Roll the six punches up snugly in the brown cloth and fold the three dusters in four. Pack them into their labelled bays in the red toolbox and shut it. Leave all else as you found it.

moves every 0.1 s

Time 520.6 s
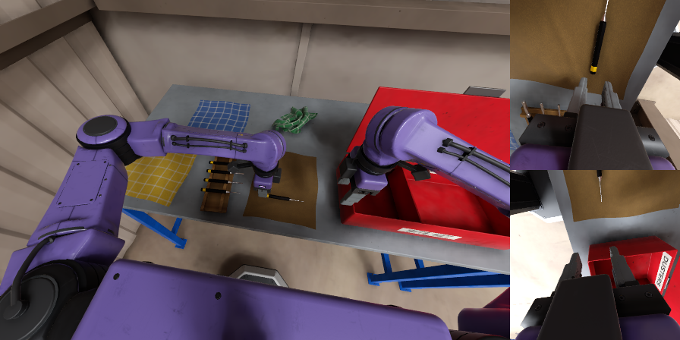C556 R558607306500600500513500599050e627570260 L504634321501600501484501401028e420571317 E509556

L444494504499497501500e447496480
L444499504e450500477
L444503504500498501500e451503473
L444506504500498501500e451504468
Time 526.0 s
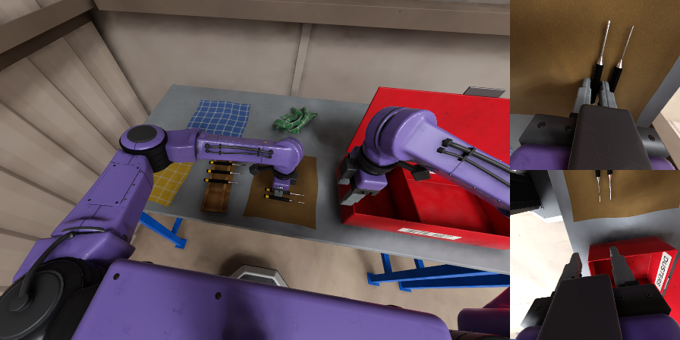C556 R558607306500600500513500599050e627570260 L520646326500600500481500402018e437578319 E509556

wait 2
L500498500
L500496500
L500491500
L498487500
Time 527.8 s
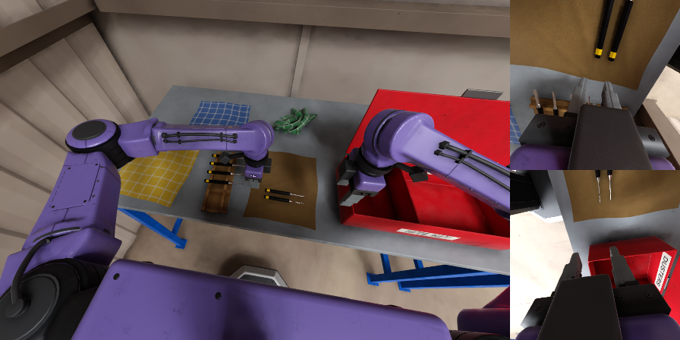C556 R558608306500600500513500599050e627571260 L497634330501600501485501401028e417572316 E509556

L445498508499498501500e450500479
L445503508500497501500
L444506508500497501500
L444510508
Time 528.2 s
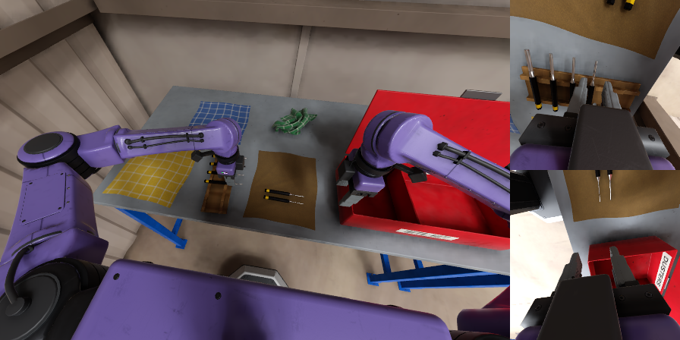C556 R558609306500600500513500599050e627571260 L477635332500600500488500401028e399573307 E509556

L448512507500498500500e463505471
L464515505e476509479
L481516502
L495514501
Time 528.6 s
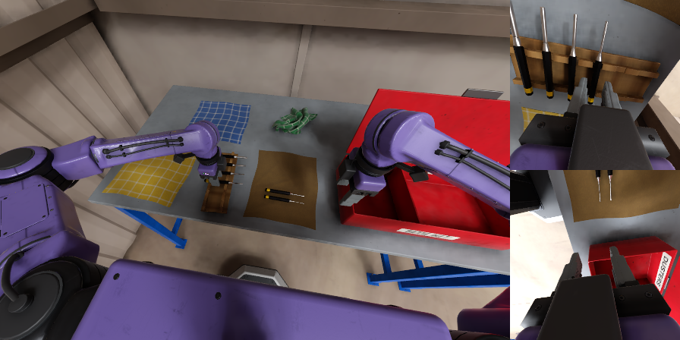C556 R558608306500600500513500599050e627571260 L465640334501600500490500401028e389575299 E509556

L500512500500499501500
L500508500
L500505500
hold
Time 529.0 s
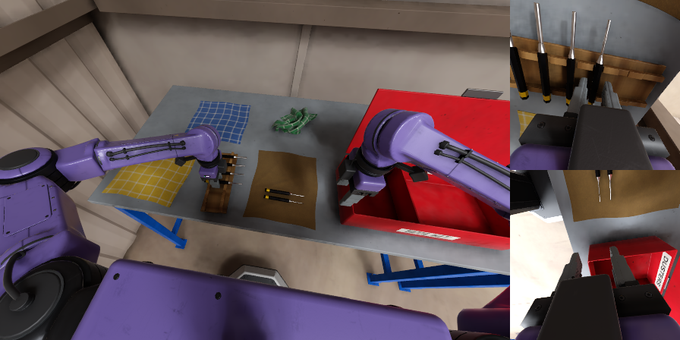C556 R558608306500600500513500599050e627571260 L464643334500600500490500400028e389576299 E509556

hold
hold
L500500500500500500493
hold
L500500500500500500493
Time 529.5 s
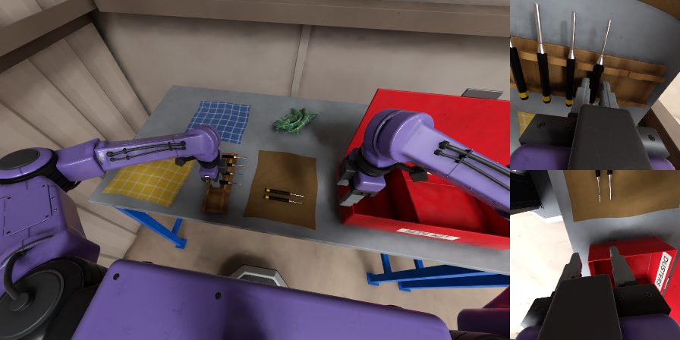C556 R558608306500600500513500599050e627571260 L464643334500600500490500400021e389576299 E509556

L500500500500500500493
L500500499500500500493
L500500500500500500495
hold
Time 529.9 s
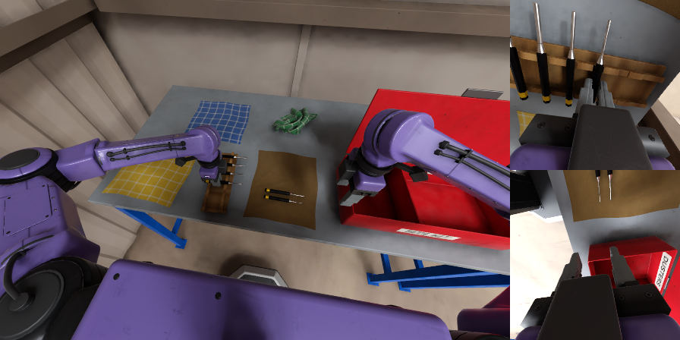C556 R558608306500600500513500599050e627571260 L464643334500600500490500400012e389576299 E509556

L500500500
L500500500500500500496
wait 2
L500498500
L500496500
L500491500
L501487499
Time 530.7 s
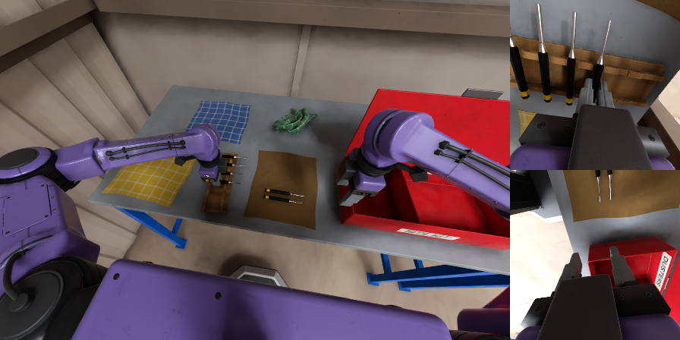C556 R558608306500600500513500599050e627571260 L465642334500600500491500400012e389575299 E509556

L508484498500501500500
L517483496
L531486494500502500500e519497517
L542490492e529498523
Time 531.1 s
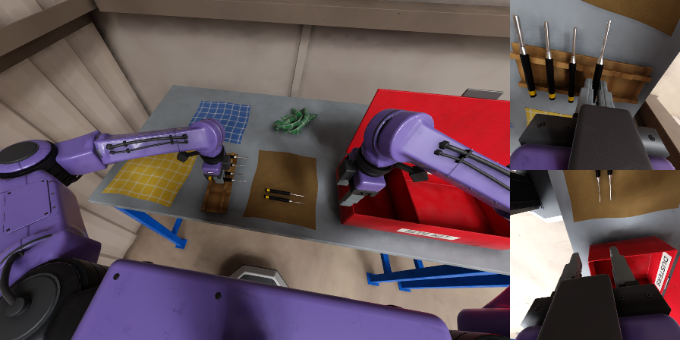C556 R558608306500600500513500599050e627571260 L470636333500600501489501401012e393573302 E509556

L549494490499502500500e536499526
L551495490500502500500e539498525
L551498489500503499500e543499523
L551500489e543500520
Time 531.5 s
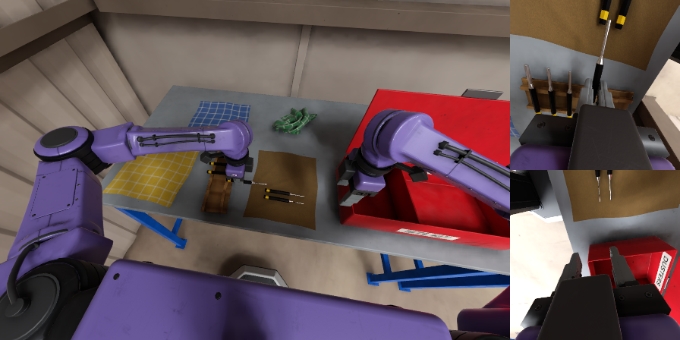C556 R558608306500600500513500599050e627571260 L488635329499600500487500401012e407572312 E509556

L550502489500502499500e546500518
L550504490500502500500e547502515
L550507490500503500500e548504512
L549508490e545508508
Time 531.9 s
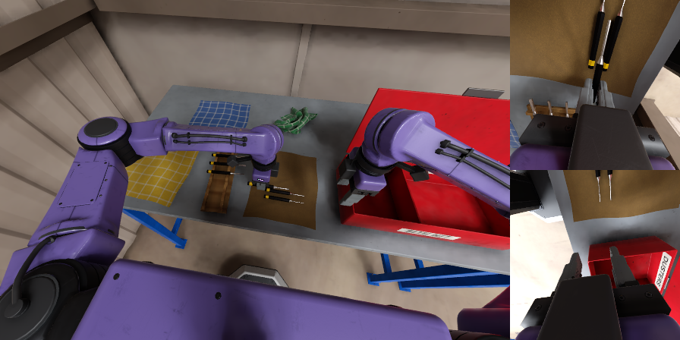C556 R558608306500600500513500599050e627571260 L507635326499600499484499401012e424572318 E509556

L541512491501502499500e539508505
L530514493e528510502
L516515497
L506513499
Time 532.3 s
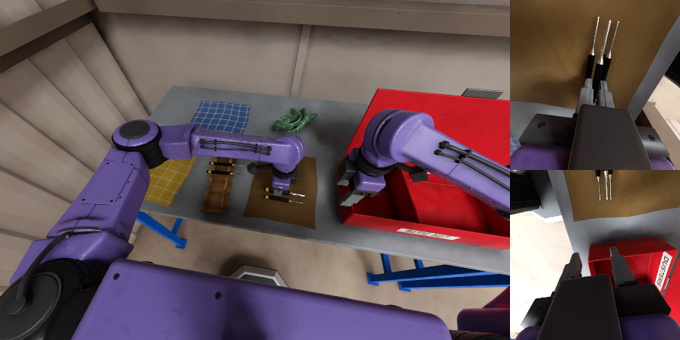C556 R558608306500600500513500599050e626571260 L519640323499600500482500402012e436576319 E509556

L500511500
L500508500
L500505500
L500504500
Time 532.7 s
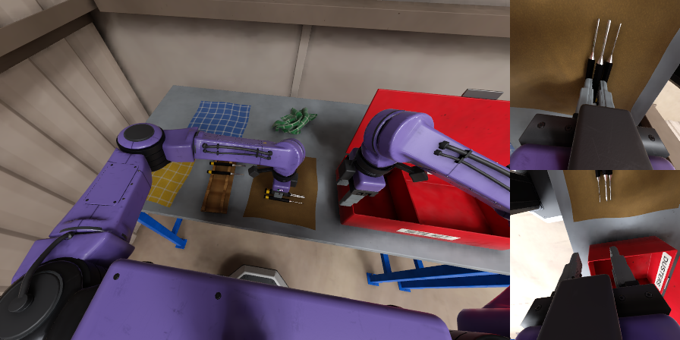C556 R558608306500600500513500599050e627571260 L520644323500600500482500402012e437578319 E509556

hold
hold
hold
L500499500500501500510
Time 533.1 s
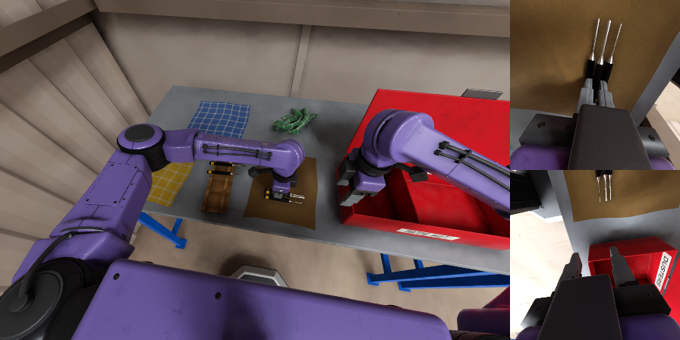C556 R558608306500600500513500599050e627571260 L519645323500600500482500402012e437578319 E509556

L500499500500500500505
hold
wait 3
L500499500
L500496500
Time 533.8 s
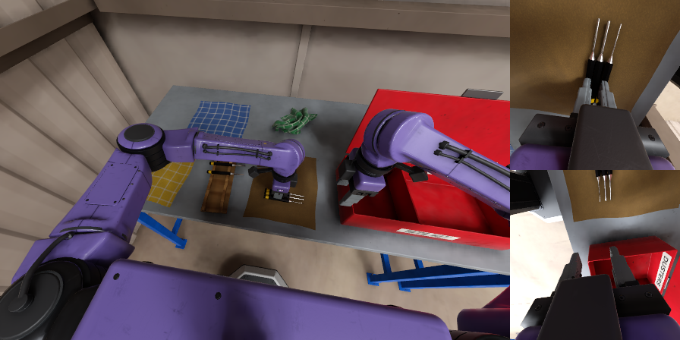C556 R558608306500600500513500599050e627571260 L519644323500600500482500402017e436578319 E509556

L500492500
L498487500
L490483503e489492500
L483480507e481492499
